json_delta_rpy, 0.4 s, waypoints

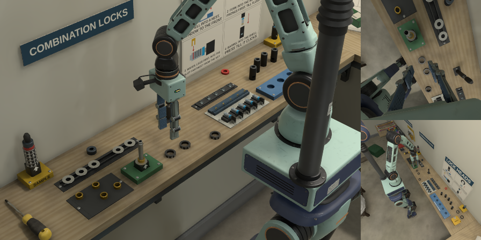R 366 171 111, 0 0 -100, 99 -17 0, 48. Base. Camera -614 1102 1154, 56 -57 -60, -71 -71 0

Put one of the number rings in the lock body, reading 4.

{"arm": {"position": {"x": 1.2, "y": -6.8, "z": -76.6}, "rotation": {"roll": 0.0, "pitch": -0.1, "yaw": -5.0}}}
